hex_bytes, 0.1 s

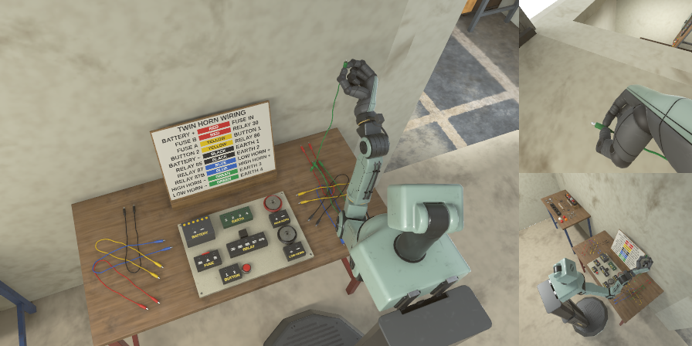R 281 877 988, -75 -38 53, 61 -11 78, 0, tips 22 42 129, 25 64 131, 8 54 75, -14 52 67. Base. Camera 1574, 2 83 56, 100 -3 0

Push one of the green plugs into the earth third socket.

8077FE802800800800FEE800800800800800800800800800800800800800800800
